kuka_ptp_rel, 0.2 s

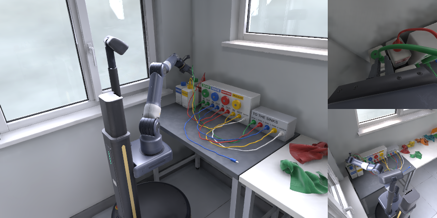R joints -34 39 47 -34 59 -131, 676 283 252, 74 -8 -67, -12 -99 0, 14. Torso joints 369. Base. Camera -585 -1111 812, 51 75 -42, 81 -59 -6

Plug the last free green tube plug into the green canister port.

PTP_REL {A1 0.18, A2 0.56, A3 -0.80, A4 0.18, A5 0.10, A6 -0.33}
GRIP(0.0)
